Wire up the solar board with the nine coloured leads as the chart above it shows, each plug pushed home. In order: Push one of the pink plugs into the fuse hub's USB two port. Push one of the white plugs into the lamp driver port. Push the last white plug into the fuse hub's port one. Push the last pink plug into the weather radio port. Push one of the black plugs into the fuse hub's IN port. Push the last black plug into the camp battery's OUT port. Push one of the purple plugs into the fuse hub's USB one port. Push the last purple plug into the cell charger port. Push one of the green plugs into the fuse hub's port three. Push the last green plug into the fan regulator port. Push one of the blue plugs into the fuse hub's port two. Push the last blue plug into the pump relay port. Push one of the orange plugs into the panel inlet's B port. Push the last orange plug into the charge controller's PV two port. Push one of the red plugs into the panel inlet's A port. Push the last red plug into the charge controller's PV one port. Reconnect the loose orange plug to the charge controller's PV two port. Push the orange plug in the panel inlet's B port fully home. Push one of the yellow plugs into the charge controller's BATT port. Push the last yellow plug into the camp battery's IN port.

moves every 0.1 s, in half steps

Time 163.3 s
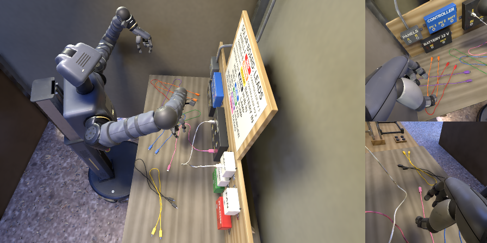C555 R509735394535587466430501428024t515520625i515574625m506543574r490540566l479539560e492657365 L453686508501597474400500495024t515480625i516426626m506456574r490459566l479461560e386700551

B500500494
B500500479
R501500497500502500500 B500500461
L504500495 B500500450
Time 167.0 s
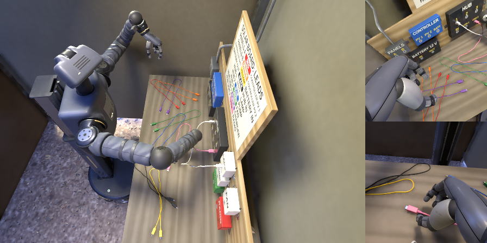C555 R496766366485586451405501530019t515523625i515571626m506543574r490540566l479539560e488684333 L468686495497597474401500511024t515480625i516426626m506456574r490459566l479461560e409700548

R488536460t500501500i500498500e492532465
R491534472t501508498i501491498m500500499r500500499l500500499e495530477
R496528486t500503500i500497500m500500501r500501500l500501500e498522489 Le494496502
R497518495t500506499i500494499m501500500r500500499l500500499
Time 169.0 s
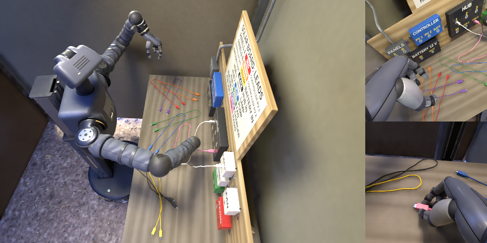C555 R494773359485586451405501531000t516536624i517559626m506544570r490540562l479540555e487690328 L468686495497597474401500511024t515480625i516426626m506456574r490459566l479461560e409700548

R504482507m500500497r500500497l500500498
R508454519502500499500m500500497r500500497l500500498
R511422536504498499500t503523490i504475488m500500497l500500498
R516400547506496498500t502515495i502483494m500500497r500501497l500501498
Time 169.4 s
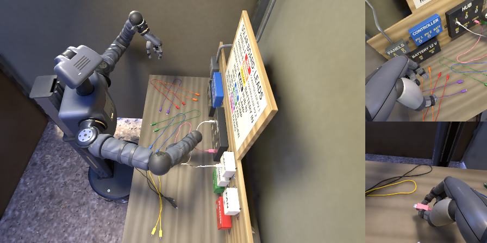C555 R497762365486587453405501530000t515536624i516558626m506544566r491540559l479540553e487686329 L469686495497597474401500511024t515480625i516426626m506456574r490459566l479461560e409700548

R520386537506488498500t502514495i502485494m500500497l500501498
R520380516504478499500t503518494i503482493
R516382480501462502500t503521492i504479491m500501498r499501499l500501499e484436498
R511390450498448501500t503524490i504476489e476434485
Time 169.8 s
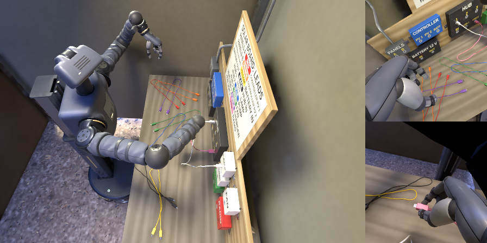C555 R501737365496588453400501509001t516536624i517559626m506544563r490541556l478541551e485673330 L469686495497597474401500511024t515480625i516426626m506456574r490459566l479461560e409700548

R507396431497440499500t503527488i504473487r499502499e464420478
R506402422496438501500t504529487i503470485e450400482
R509418418496436501500t506530486i504469484e442402481
R513436417494436499500e440426467
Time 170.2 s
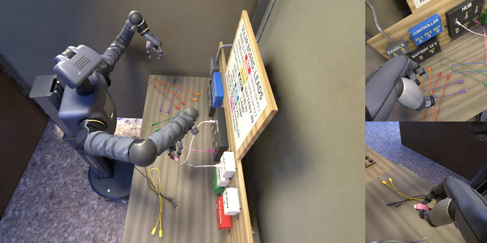C555 R503718349519588455407501464001t515536624i516558626m506545563r490543556l478542551e475654325 L468686495497597474401500511024t515480625i516426626m506456574r490459566l479461560e409700548

R518458417494436499500t506531485e446460449
R521478415496436501500e447488434
R524502413496436501500e449510421
R529522412496436498500e446526413
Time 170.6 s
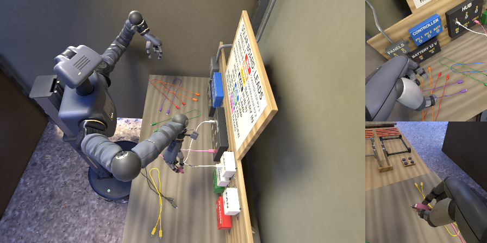C555 R508714334536586465429501429000t516536624i516558626m506545563r490543556l478542551e464650311 L468686495497597474401500511024t515480625i516426626m506456574r490459566l479461560e409700548

R531542413496434498500e441540409
R534556413496434498500e438568402
R540566419498438497500e437602400
R548574423498446494500e437618410
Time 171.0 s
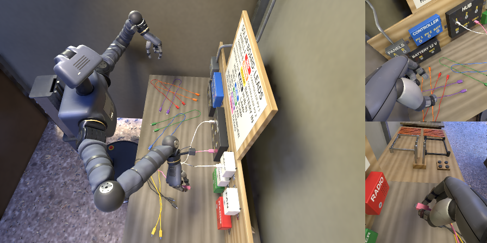C555 R518726315551585487473501404000t516536624i516558626m506545563r490543556l478542551e451664291 L468686495497597474401500511024t515480625i516426626m506456574r490459566l479461560e409700548

R556578435498460494500e456606440
R560576449497474495500e483578470
R564576466497486495500e510554493
R565574475497496492500e529544508
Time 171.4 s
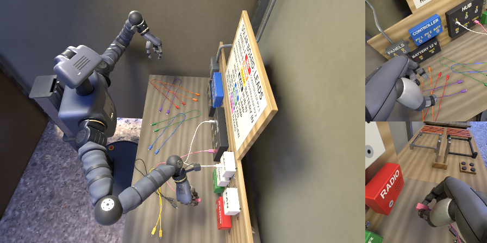C555 R531742305556583494490500401000t516536624i516558626m506545563r490543556l478542551e447681284 L468686495497597474401500511024t515480625i516426626m506456574r490459566l479461560e409700548

R565572479e540532517
R565566482499500496500
R559548488499498496500
R549530494
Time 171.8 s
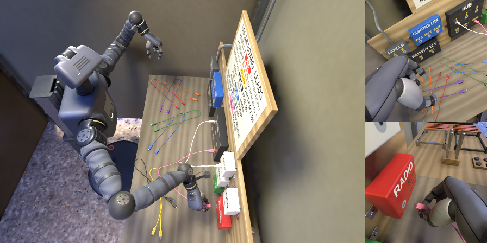C555 R543752302558581494490500401000t516536624i516558626m506545563r490543556l478542551e456686289 L469686495497597474401500511024t515480625i516426626m506456574r490459566l479461560e409700548

R527514497
hold
Rt504527488i506472487
R500500500t503520493i504480492r500501499
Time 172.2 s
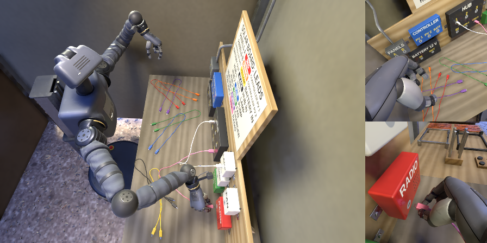C555 R546754302558581494490500401000t516536624i516558626m506545563r490543556l478542551e459686290 L468686495497597474401500511024t515480625i516426626m506456574r490459566l479461560e409700548

Rt502514495i503485494m500501499
hold
hold
Rm500500501
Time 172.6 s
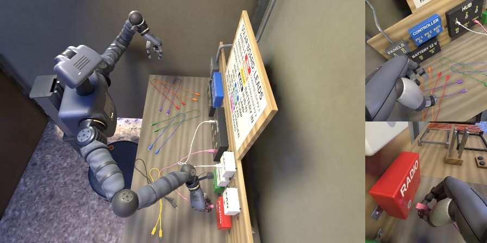C555 R547754302558581494490500401002t516536624i517559626m506546562r490543555l478542551e459686291 L468686495497597474401500511024t515480625i516426626m506456574r490459566l479461560e409700548

hold
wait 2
R506498501502502499500
R513498501502504499500
R513498501
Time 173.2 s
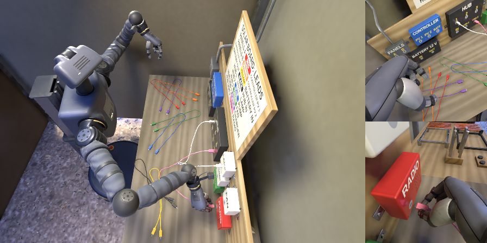C555 R548754302559581494489501401002t516536624i517559626m506546563r490543555l478542551e460686291 L468686495497597474401500511024t515480625i516426626m506456574r490459566l479461560e409700548

R510498501
R507498500
R506500498t503517494i502482493
R507500500500502500500t503515495i502483494
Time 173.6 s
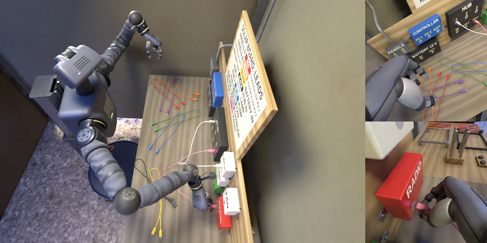C555 R549754302559581494488501401002t516536624i516559626m506546563r490543555l478542551e461686292 L468686495497597474401500511024t515480625i516426626m506456574r490459566l479461560e409700548

R509500503500504500500t504519493i503480492
Rt504522491i504477490
Rt504525489i505474488
Rt505528487i505470485
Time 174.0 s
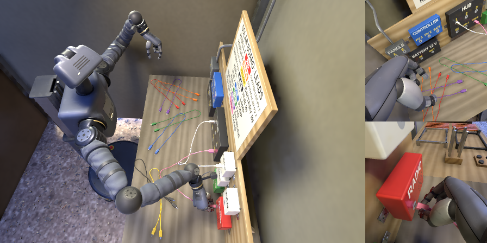C555 R550754302558581492486501401001t516537624i518559626m506546563r490543555l478542551e462686293 L468686495497597474401500512024t515480625i516426626m506456574r490459566l479461560e409700548

Rt505530486i504467483
Rt506532484i506466482
hold
hold
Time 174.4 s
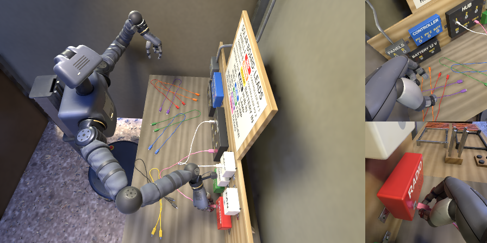C555 R550754302558581493486501401000t515537624i516559626m506546563r490543555l478542551e462686293 L468686495497597474401500511024t515480625i516426626m506456574r490459566l479461560e409700548

R508500502500502500500
R509500503
R510500505499504498500
R512502504
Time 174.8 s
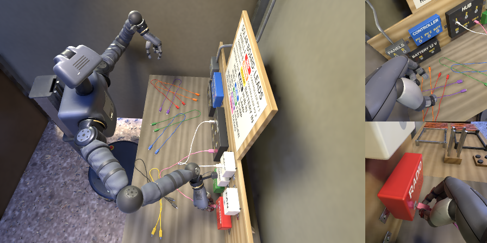C555 R550754303558581491484500401000t515537623i516559626m506546563r490543555l478542551e464686294 L468686495497597474401500511024t515480625i516426626m506456574r490459566l479461560e409700548

R512502504
hold
hold
R511502502500500500500
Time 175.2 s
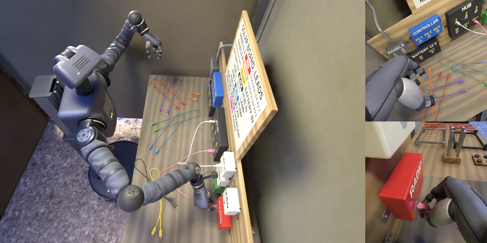C555 R550754303558581490483500401000t515537623i516560626m506546563r490543555l478542551e464686295 L468686495497597474401500512024t515480625i516426626m506456574r490459566l479461560e409700548

hold
R512502504502502499500
R516502506502504499500
R519502507500504500500
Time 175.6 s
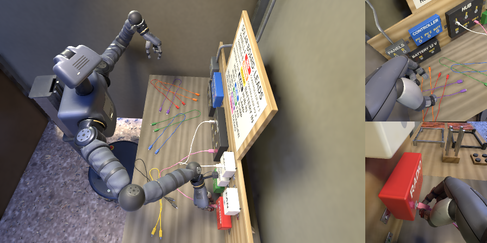C555 R551754303558581489481501402000t514538623i516560626m506546563r490543555l478542551e465686296 L468686495497597474401500512024t515480625i516426626m506456574r490459566l479461560e409700548

R519500507499504498500t508530485
R520500506501504497500
R523500506
R520500506500502500500t504530485
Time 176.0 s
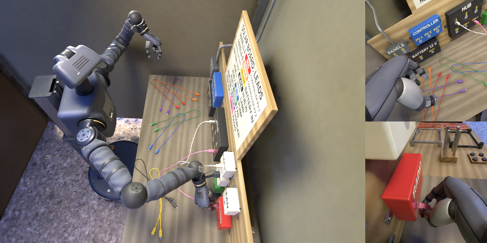C555 R552754303557581487477500403000t514538623i515560626m506546563r490543555l478542551e467686297 L468686495497597474401500512024t515480625i516426626m506456574r490459566l479461560e409700548

R522502505
R522502505
R519502507502498499500
hold
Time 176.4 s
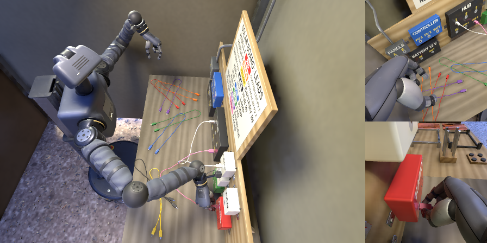C555 R552753303557581486475500403000t510540622i515561626m506546563r490543555l478542551e468686298 L468686495497597474401500512024t515480625i516426626m506456574r490459566l479461560e409700548

Rt510527487
hold
hold
R512504507
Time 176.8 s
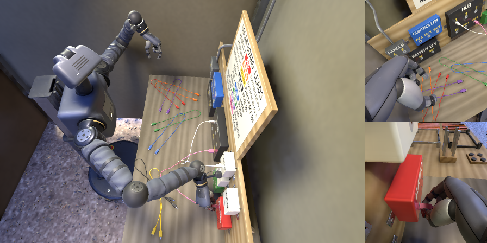C555 R552753303557581486475500403000t511540622i515562626m506546563r490543555l478542551e468686298 L468686495497597474401500511024t515480625i516426626m506456574r490459566l479461560e409700548

R506502506
R503502505
R501502504
R501500504
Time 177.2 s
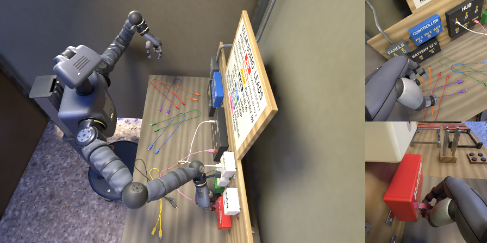C555 R552753303557581486476501403000t512540622i516561626m506546563r490543555l478542551e467686297 L468686495497597474401500511024t515480625i516426626m506456574r490459566l479461560e409700548

hold
Rt509528486
hold
R501500502500500500500
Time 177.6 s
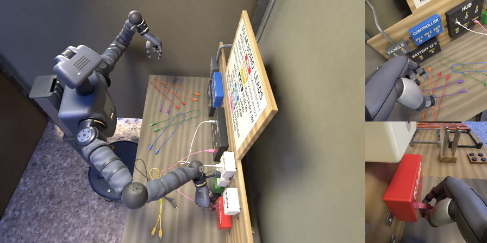C555 R552753303557581486476501403000t513540622i516561626m506546563r490543555l478542551e467686297 L468686495497597474401500511024t515480625i516426626m506456574r490459566l479461560e409700548

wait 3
R500500500
hold
Rt509529486i507464481
hold
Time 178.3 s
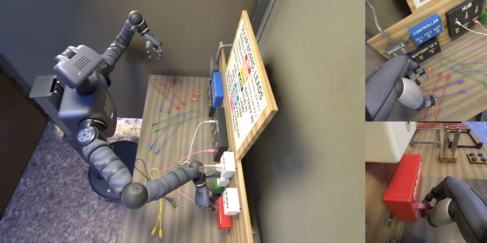C555 R552753303557581486476500403000t513539623i516561626m506546563r490543555l478542551e467686297 L468686495497597474401500511024t515480625i516426626m506456574r490459566l479461560e409700548

Rt509527487i506465482
Rt505514495i503482494
Rt500501500i500501500
Rt500499500i500502500
Rt500498500i500503500
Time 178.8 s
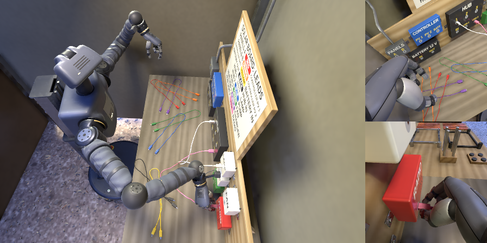C555 R552753303557581486476501403003t513537623i516564627m506546563r490543555l478542551e467686297 L468686495497597474401500511024t515480625i516426626m506456574r490459566l479461560e409700548

Rt500497499i499503499
Rt501490500i499507499m500499503r500498502l500499502
Rt501484501i499510499r500499503l500499503
Rm500499507r500498507l501498506
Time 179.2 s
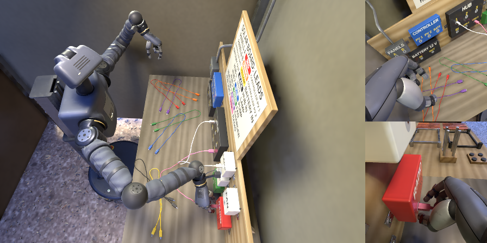C555 R552753303557581486476501403015t514528623i515570625m506545565r490542557l478541552e467686297 L468686495497597474401500511024t515480625i516426626m506456574r490459566l479461560e409700548

Rt501492501i500504500m500500506r500500505l500500504
Rm500500506r500500502l500500502
Rm500499504r500500502l500500502
Rm500499503
Ri500499500r500500502
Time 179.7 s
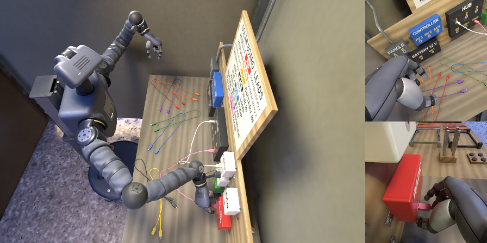C555 R552753303557581486476501403024t514520624i515575625m506544573r490541563l478540557e467686297 L468686495497597474401500511024t515480625i516426626m506456574r490459566l479461560e409700548

Rr500500502l501500501
R492486503
R479464504l500500501
R458438513501500502500r500499501l500499501
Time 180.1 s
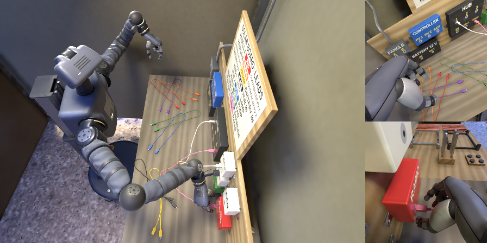C555 R549748304557581486476500403024t515520624i515574625m506543574r490541565l478540559e465685296 L469686495497597474401500511024t515480625i516426626m506456574r490459566l479461560e409700548

R436420523502500503500
R421412532502500506500
R411412536502502506500
R400440541501510504500
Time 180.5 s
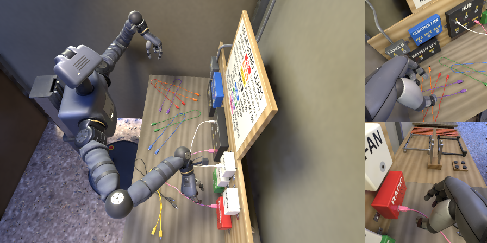C555 R531730311554583487475501403024t515520624i515574625m506543574r490540566l478539559e455681289 L468686495497597474401500512024t515480625i516426626m506456574r490459566l479461560e409700548

R389478546500522500500e486490493
R384518549499530498500e506490506
R383544548498536497500e523474521
R386560545498538497500e539466534
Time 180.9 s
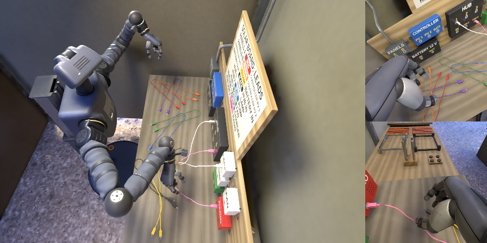C555 R507735320552581475455501411024t515520624i515574625m506543574r490540566l478539559e455678290 L468686495497597474401500511024t515480625i516426626m506456574r490459566l479461560e409700548

R387562543497538495500e549470547
R403572527495536496500e551498541
R434584505494532494500e544532531
R475588480497522495500e526540514
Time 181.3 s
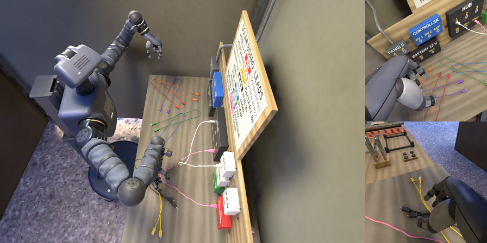C555 R490748324549578461436501423024t515520624i515574625m506543574r490540566l478539559e465677298 L468686495497597474401500511024t515480625i516426626m506456574r490459566l479461560e409700548

R513580461498510497500
R529564457498502497500
R529548464
R519530478499500498500
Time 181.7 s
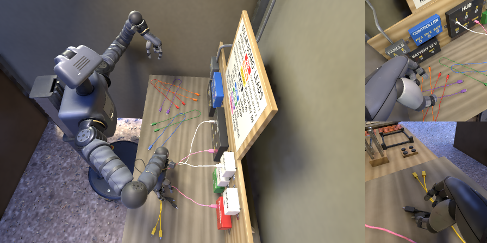C555 R494762316549576457433501426024t515520624i515574625m506543574r490540566l478539559e467683297 L468686495497597474401500511024t515480625i516426626m506456574r490459566l479461560e409700548

R508512490 L500500500
hold
hold
hold
hold
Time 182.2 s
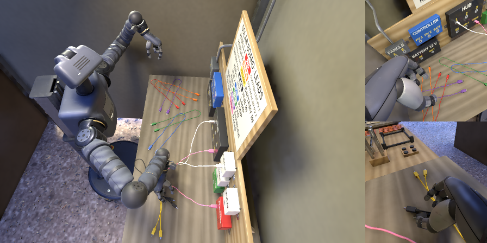C555 R495764315550575457433501426024t515520624i515574625m506543574r490540566l478539559e467684297 L468686495497597474401500511024t515480625i516426626m506456574r490459566l479461560e409700548

R512512485500494500500t501505500i500495500
R524524470500490500500e486516485
R529532464499488503500t500505500i499495500e482528480
R527534468501490502500t500504500i500496500e479538478 Le500500500
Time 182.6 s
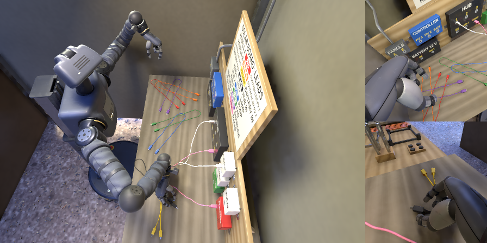C555 R501769309551576460438500421016t515525624i515569626m506543574r490540566l478539559e464687295 L469686495497597474401500511024t515480625i516426626m506456574r490459566l479461560e409700548

R519534478500492500500t500503499i500496499e486536485
R510530489t501511498i502488497m500500498r500500498l501501498e492532488
R505516497t500501500i500498500m500501500r500500501l501500500e496518498
Rt500505499i500495499m500500499r500500499l500500499
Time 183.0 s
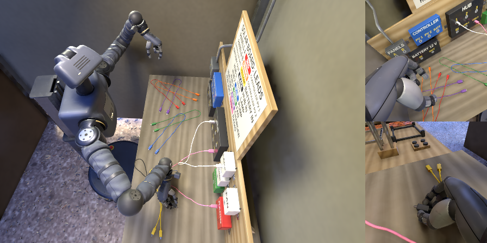C555 R503774307553576461440501420006t517531623i516561624m506544573r490540566l479539559e462693293 L468686495497597474401500511024t515480625i516426626m506456574r490459566l479461560e409700548

Rt498495501i499506501m500500501r500500501l500500501
Rt498495501i499506501m500500501
Rt498499502i499502502
R500504500t499502501
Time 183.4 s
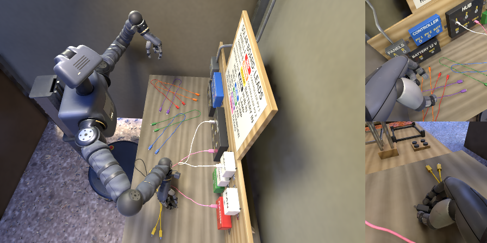C555 R503774307553575461440501420008t516530624i516563625m506544574r490540566l479539559e462693292 L468686495497597474401500511024t515480625i516426626m506456574r490459566l479461560e410700548

R500506500t499504500i500497500
Rt499506500i500494500
R502508499
Rt499505500i501494500
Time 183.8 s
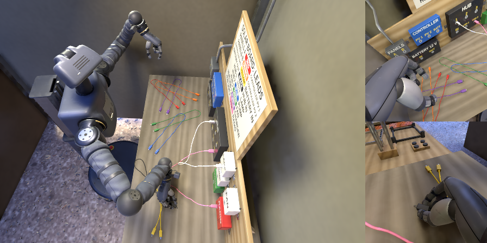C555 R502773307553575461440500420003t516534625i516561626m506544574r490540566l479539559e462693293 L468686495497597474401500512024t515480625i516426626m506456574r490459566l479461560e410700548

Rt499508498i501491498
Rt501521493i504478492m500500498r500500498l500500498
Rt502532486i505468484m500500497r500500497
Rt502534484i505465482m500500497r500500497l501500497
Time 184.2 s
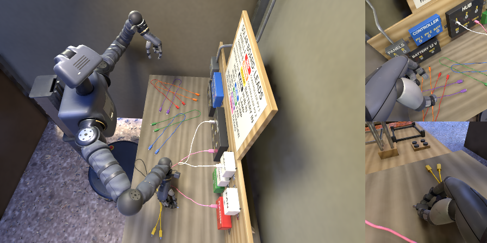C555 R503774307553575461440501420000t517537625i519559627m506544572r490540564l479539558e462694293 L468686495497597474401500511024t515480625i516426626m506456574r490459566l479461560e409700548

Rm500500497r500500497
Rm500500497r500500497l501501498
R497504499m500500497r500500497l500500498
R490486507
